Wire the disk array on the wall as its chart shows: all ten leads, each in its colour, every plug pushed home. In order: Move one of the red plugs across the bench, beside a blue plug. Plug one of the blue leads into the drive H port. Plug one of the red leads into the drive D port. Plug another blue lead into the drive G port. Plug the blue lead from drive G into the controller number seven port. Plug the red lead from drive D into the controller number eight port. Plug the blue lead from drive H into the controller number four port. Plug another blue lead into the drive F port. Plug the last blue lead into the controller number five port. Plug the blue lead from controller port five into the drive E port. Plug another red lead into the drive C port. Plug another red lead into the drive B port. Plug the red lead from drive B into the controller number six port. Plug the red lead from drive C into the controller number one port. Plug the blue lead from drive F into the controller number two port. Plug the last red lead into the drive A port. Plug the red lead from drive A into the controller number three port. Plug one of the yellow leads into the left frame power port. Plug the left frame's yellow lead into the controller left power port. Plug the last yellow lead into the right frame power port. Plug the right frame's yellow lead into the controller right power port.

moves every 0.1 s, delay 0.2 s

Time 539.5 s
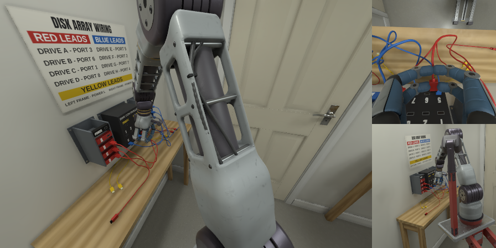C530 R450602389489599499470496405000t518493629i518505629m482513629r482485631e495487323

R486512507
R490507504
R494505503
R497502501501500501500
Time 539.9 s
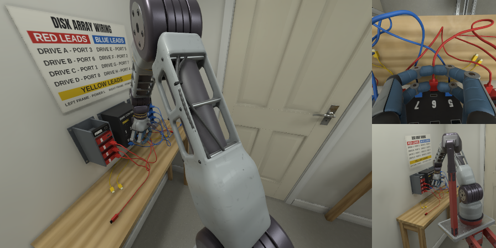C530 R443609393489599499467496406000t518493629i518505629m482513629r482485631e491492329

hold
hold
hold
hold
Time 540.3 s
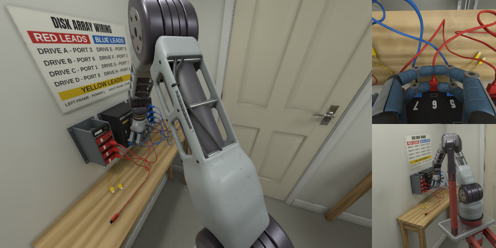C530 R442609394488599500467496406000t518493629i518505629m482513629r482485631e491492329

hold
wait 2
R498500500
R495500501
R494500502
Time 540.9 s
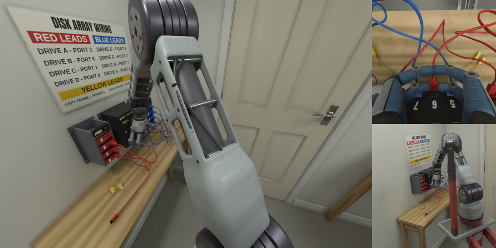C530 R442609394488599500467496406000t518493629i518505629m482513629r482485631e490492329

R495500502
R496501502
R496501501
R496501501
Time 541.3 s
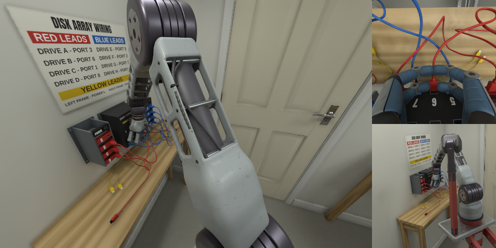C530 R440609394488599500467496406000t518493629i518505629m482513629r482485631e489493329

R496501501
R495501502
R495501502
R494501503m500475483
